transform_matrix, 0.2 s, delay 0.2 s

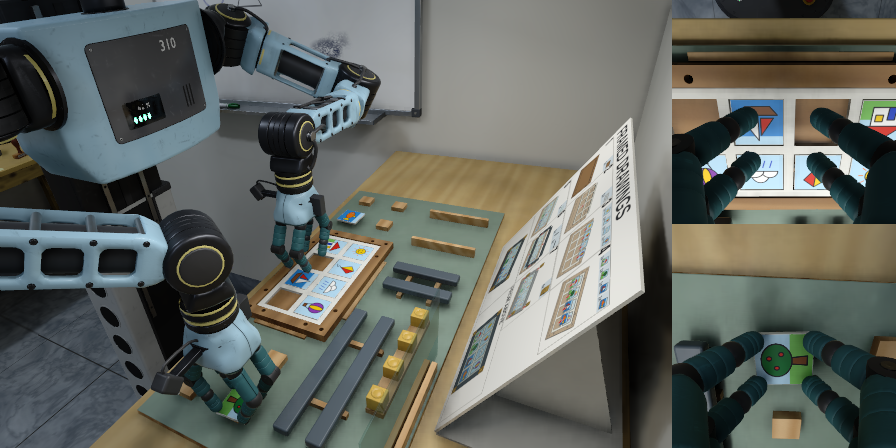R 403 -247 37, 0 1 -100, -100 -5 0, 26, tips 19 -21 131, 19 21 131, -19 21 131, -19 -21 131. L 337 30 56, 0 0 -100, 1 100 0, 34, tips 19 25 131, 19 -25 131, -19 -25 131, -19 25 131. Base. Camera 720 -497 492, -44 74 -50, 88 47 -9
right matrix: 0.049 -0.999 0.002 0.403 -0.999 -0.049 0.006 -0.247 -0.006 -0.002 -1.000 0.037; gripper: 0.026; thumb: 0.019 -0.021 0.131; index: 0.019 0.021 0.131; middle: -0.019 0.021 0.131; ring: -0.019 -0.021 0.131
left matrix: -1.000 0.015 0.000 0.337 0.015 1.000 0.004 0.030 0.000 0.004 -1.000 0.056; gripper: 0.034; thumb: 0.019 0.025 0.131; index: 0.019 -0.025 0.131; middle: -0.019 -0.025 0.131; ring: -0.019 0.025 0.131
base: 0.000 0.000 0.000

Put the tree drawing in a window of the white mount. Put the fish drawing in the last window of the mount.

right matrix: 0.040 -0.999 0.001 0.393 -0.999 -0.040 -0.002 -0.204 0.002 -0.001 -1.000 0.055; gripper: 0.011; thumb: 0.019 -0.012 0.128; index: 0.019 0.006 0.126; middle: -0.019 0.006 0.126; ring: -0.019 -0.005 0.126
left matrix: -0.998 0.058 0.002 0.328 0.058 0.998 0.003 0.160 -0.002 0.003 -1.000 0.072; gripper: 0.035; index: 0.019 -0.026 0.131; middle: -0.019 -0.026 0.131; ring: -0.019 0.026 0.131
